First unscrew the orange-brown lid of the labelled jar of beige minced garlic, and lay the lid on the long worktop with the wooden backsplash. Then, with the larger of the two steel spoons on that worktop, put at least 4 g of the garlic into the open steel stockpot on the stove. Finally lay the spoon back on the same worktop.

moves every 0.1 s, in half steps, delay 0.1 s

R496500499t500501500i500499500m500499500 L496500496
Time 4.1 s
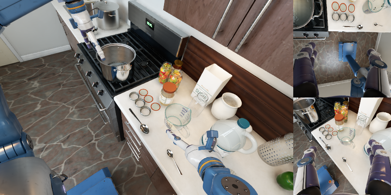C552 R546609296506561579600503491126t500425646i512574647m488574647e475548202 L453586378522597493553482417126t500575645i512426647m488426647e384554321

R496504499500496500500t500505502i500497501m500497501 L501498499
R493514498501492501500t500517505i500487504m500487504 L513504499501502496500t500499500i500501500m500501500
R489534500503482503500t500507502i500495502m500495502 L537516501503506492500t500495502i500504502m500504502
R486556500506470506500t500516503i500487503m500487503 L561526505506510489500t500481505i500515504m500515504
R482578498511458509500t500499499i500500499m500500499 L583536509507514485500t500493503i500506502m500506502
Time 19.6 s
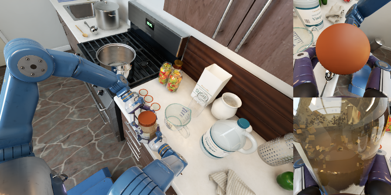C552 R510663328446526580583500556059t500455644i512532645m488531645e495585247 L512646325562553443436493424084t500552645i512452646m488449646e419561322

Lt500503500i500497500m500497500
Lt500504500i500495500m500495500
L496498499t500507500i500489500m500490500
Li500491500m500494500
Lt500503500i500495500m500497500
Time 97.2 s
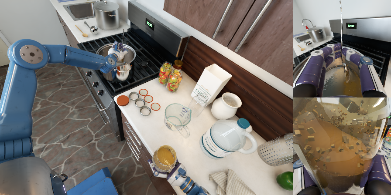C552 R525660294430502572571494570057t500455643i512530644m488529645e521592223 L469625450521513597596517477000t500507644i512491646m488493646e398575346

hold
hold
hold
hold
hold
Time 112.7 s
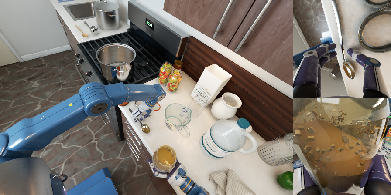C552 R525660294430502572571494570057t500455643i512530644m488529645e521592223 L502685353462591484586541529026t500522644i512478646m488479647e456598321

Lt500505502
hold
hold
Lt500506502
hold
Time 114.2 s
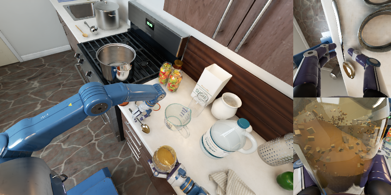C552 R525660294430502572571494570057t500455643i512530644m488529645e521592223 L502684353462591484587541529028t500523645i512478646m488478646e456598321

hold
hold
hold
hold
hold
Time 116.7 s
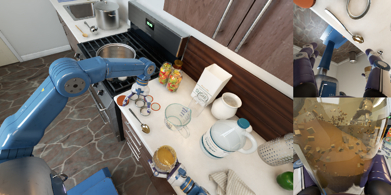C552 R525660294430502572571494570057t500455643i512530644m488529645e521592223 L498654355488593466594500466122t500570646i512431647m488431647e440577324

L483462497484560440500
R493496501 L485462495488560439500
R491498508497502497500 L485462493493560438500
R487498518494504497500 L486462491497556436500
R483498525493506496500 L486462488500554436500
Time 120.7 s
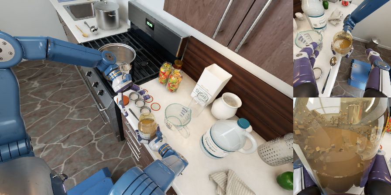C552 R510663328445526579582500557057t500455643i512530644m488529645e496585247 L498627339561553442435493425122t500570646i512431647m488431647e396560330

hold
hold
hold
hold
hold
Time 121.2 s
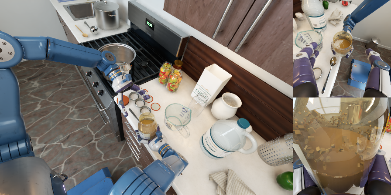C552 R510663328445526579582500557057t500455643i512530644m488529645e496585247 L498627339561553442435493425122t500570646i512431647m488431647e396560330

hold
hold
hold
hold
hold
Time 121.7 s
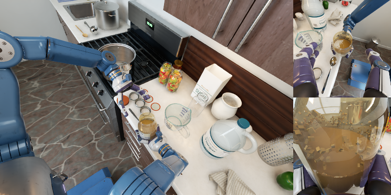C552 R510663328445526579582500557057t500455643i512530644m488529645e496585247 L498627339561553442435493425122t500570646i512431647m488431647e396560330

hold
hold
hold
L499506493t500497500i500503500m500503500
L506516486t500490502i500507502m500507502
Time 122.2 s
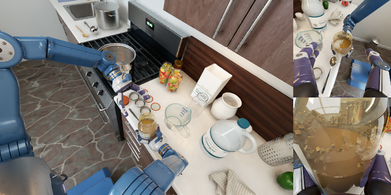C552 R510663328445526579582500557057t500455643i512530644m488529645e496585247 L498627339561553442435493425122t500570646i512431647m488431647e396560330

L517530478t500498500i500502500m500502500
L526540469t500488502i500509502m500508502
L528546465t500503499i500499499m500499499
L528546465t500491501i500507501m500506501
L525540468501498499500t500507498i500496498m500496498
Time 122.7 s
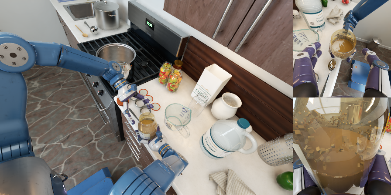C552 R510663328445526579582500557057t500455643i512530644m488529645e496585247 L505637332561554442435493425108t500562647i512438648m488437648e405560328

L523534469
L520528475
L517524478
L513516482
L506510486500500500500
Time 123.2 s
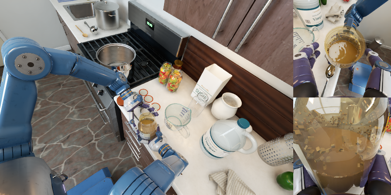C552 R510663328445526579582500557057t500455643i512530644m488529645e496585247 L511645326562554442435493424116t500567645i512435646m488434647e417561324

L500502492
hold
hold
Lt500493500i500506500m500505500
L496498499
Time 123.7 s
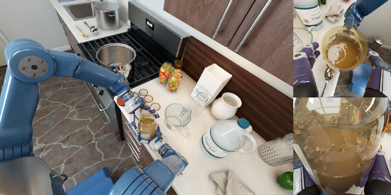C552 R510663328445526579582500557057t500455643i512530644m488529645e496585247 L512646325561554442435493424116t500567645i512435646m488434647e420561322

Li500506500m500505500
Li500506500m500505500
Li500506500m500505500
Lt500499500i500506500m500505500
Lt500497500i500506500m500505500
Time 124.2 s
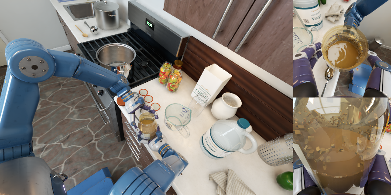C552 R510663328445526579582500557057t500455643i512530644m488529645e496585247 L512646325561554442435493424100t500560646i512445646m488443646e420561322

Lt500496500i500506500m500505500
Lt500496500i500506500m500505500
Lt500496500i500506500m500505500
Lt500501500i500506500m500505500
Li500501500m500506500
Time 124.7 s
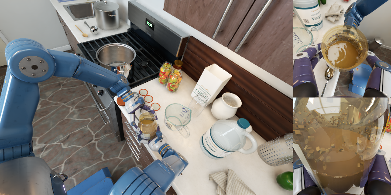C552 R510663328445526579582500557057t500455643i512530644m488529645e496585247 L512646325561554442435493424090t500557645i512451646m488449646e420561322

Lt500491501i500506501
Lt500473499i500517499m500516499
Lt500458494i500529496m500528497
Lt500456493i500533495m500532496
Lt500455492i500536494m500535495
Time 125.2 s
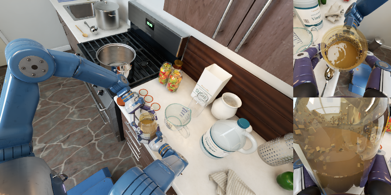C552 R510663328445526579582500557057t500455643i512530644m488529645e496585247 L512646325561554442435493424085t500554645i512452646m488451646e420561322

hold
hold
hold
hold
hold
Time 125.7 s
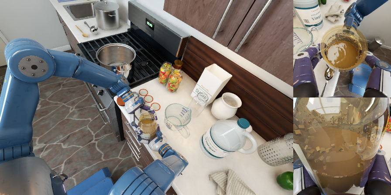C552 R510663328445526579582500557057t500455643i512530644m488529645e496585247 L512646325562554442435493424085t500554645i512453646m488451646e420561322

hold
hold
hold
hold
hold
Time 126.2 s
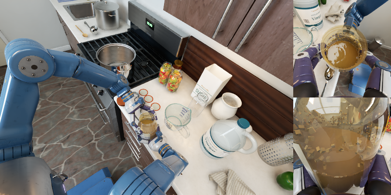C552 R510663328445526579582500557057t500455643i512530644m488529645e496585247 L512646325562554442435493424085t500554645i512453646m488451646e420561322

R493496496t500525497i500481496m500481496
Rt500504500i500496500m500496500
Rt500499500i500501500m500501500
Rt500497500i500503500m500503500
Rt500495500i500510500m500510500
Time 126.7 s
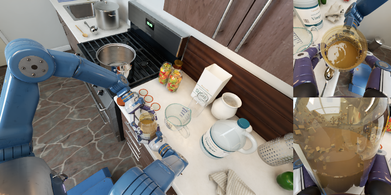C552 R510663328445526579582500557064t500451643i512533645m488532645e496585247 L512647325561554442435493424085t500554645i512453646m488451646e420561322

Rt500483501i500527501m500528500
Rt500476501i500536500m500538499
R494498497500500500500t500479500i500526500m500525500
Rt500496501i500509500m500509500
Rt500506501i500498501m500498501
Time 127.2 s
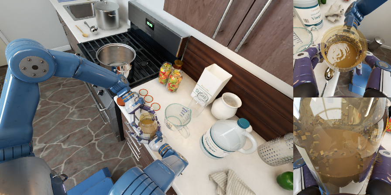C552 R510663328445526579582500557124t500426644i512567646m488567646e496585247 L512647325561554442435493424085t500554645i512453646m488451646e420561322

R494496494t500508501
R499494490t500506500i500498500
R505490482t500502500i500499500m500499500
R513488471
R519484459 L496494499
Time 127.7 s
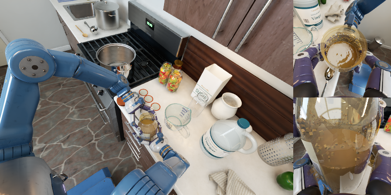C552 R511662326445526579582500557112t500435645i512564647m488564647e497585246 L512647325561554442435493424085t500554645i512453647m488451646e420561322

R523482455 L496494504500498500500
R526478452 L496494513501494501500
R529472450 L495494530506488506500
R534462445 L495492549510482507500
R535452441 L494492569513476510500
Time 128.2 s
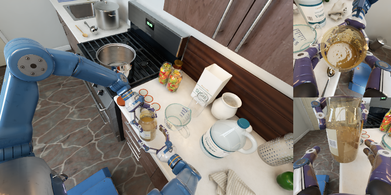C552 R519658315445526579582500557112t500435645i512564647m488564647e503580236 L512647329563557447439493421085t500554645i512453647m488451646e419561323

R537446437 L493492582514472514500
R536444440 L494492586515470516500
R532450447 L497492586514470514500
R525462459 L508494586512468513500
R513476473 L520500581510468510500
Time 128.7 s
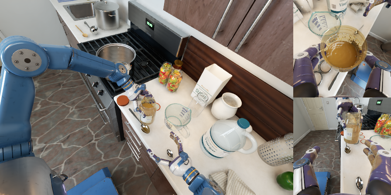C552 R529645300445526579582500557112t500435645i512564647m488564647e509573219 L513646351565569470461497408085t500554645i512453646m488451646e413561327

R504488487 L534504573507470507500
L545506567504470504500
L554506565504468501500
L557506562503468500500
L558506558501470499500
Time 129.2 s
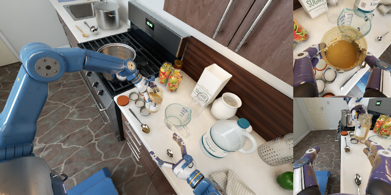C552 R531644299445526579582500557112t500435645i512564647m488564647e510572215 L525649371567574490486500401085t500554645i512453646m488451646e422567329

L558506558501470499500
L560508559501470499500
L557508556501470499500
L550512549501472499500
L536524535500478500500
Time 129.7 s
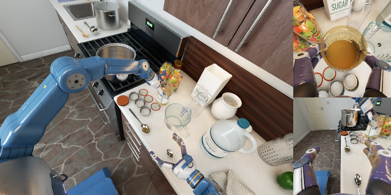C552 R530644299445526579582500557112t500435645i512564647m488564647e510572215 L541652387567574508512499401085t500554645i512453646m488451646e437580330

L518534519499484501500
L506538506500490500500
L497532497
L492530491
L488522487
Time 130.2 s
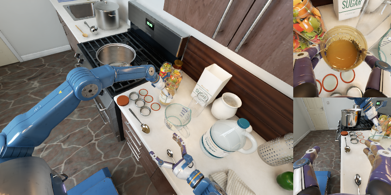C552 R530644299445526579582500557112t500435645i512564647m488564647e510572215 L547661393566574514522499402085t500554645i512453646m488451646e444592332

L486518486499500501500
L485510487
hold
hold
hold
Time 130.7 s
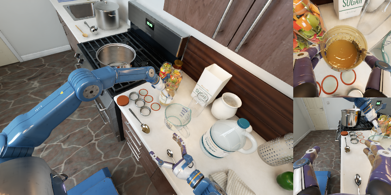C552 R530644299444526579582500558112t500435645i512564647m488564647e510572215 L547663393566574515522500402085t500554645i512453646m488451646e445593332

hold
hold
R497496494 L485504484
hold
L485504484
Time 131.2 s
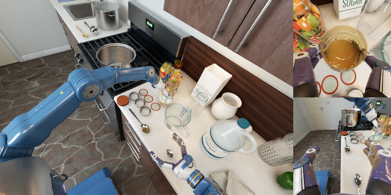C552 R531644298444526579582500557112t500435645i512564647m488564647e510572215 L547662393566574515522500403085t500554645i512453646m488451646e445593332

hold
hold
hold
hold
hold
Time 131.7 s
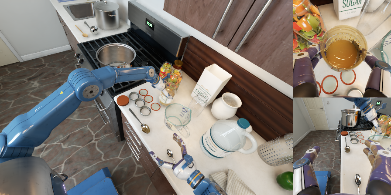C552 R531643298444526579582500557112t500435645i512564647m488564647e510572215 L547662393566574515522500402085t500554645i512453646m488451646e445593332

hold
hold
L485510487
L485516487
L483518486
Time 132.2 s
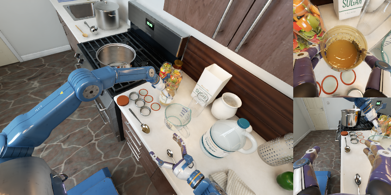C552 R531643298444526579582500557112t500435645i512564647m488564647e510572215 L548663393566574515522500402085t500554645i512453646m488451646e445593332

L483518486
L483518486
L485518484
L485522484
L485526484
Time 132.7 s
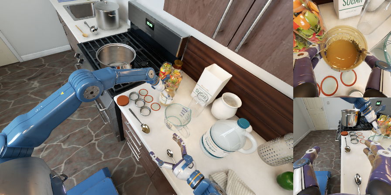C552 R530643298444526579582500558112t500435645i512564647m488564647e510572215 L548664393566573515522500403085t500554645i512453646m488451646e445594333

L483532486
R496500499 L486512488497500503500
L485512487
hold
hold
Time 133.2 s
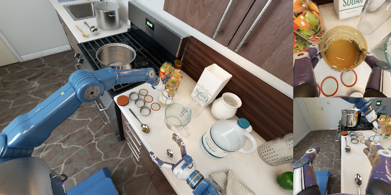C552 R530644298444526579582500557112t500435645i512564647m488564647e509572215 L548664393566573516523501403085t500554645i512453646m488451646e446594332

hold
hold
hold
hold
hold
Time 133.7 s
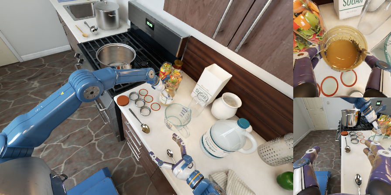C552 R530644298444526579582500558112t500435645i512564647m488564647e509572215 L548664393566573516523501403085t500554645i512453646m488451646e445594332

hold
hold
hold
hold
hold
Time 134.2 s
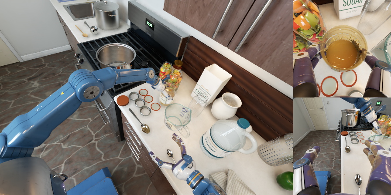C552 R530644298444526579582500557112t500435645i512564647m488564647e509572215 L548664393566573516523501403085t500554645i512453646m488451646e445594332

hold
hold
hold
hold
hold
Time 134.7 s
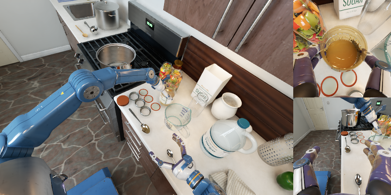C552 R530644298444526579582500557112t500435645i512564647m488564647e509572215 L548664393566573516523501403085t500554645i512453646m488451646e445594332

hold
hold
hold
hold
L483514486496502504500t500472498i500522498m500522499
